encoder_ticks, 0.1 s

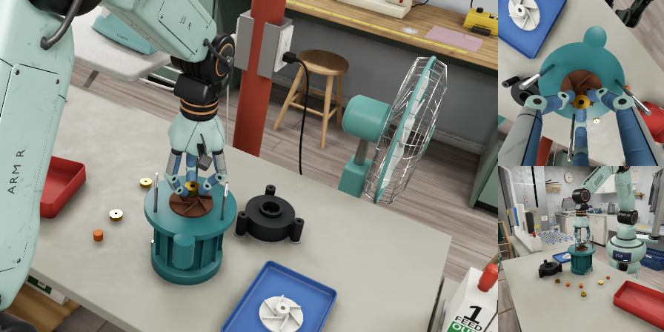R joints 23 14 107 5 50 -100, 409 -172 184, 1 0 -100, 27 96 0, 20, tips 0 -18 146, 17 9 147, -15 9 146. Torso joints 248. Base. Camera -286 -227 733, 82 -4 -58, 4 -99 13
2305,2206,3262,2100,2621,914,20,0,-18,146,17,9,147,-15,9,146,248,0,0,2048

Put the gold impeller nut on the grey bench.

2305,2207,3258,2099,2628,575,6,0,-9,143,5,0,140,-3,5,140,248,0,0,2048
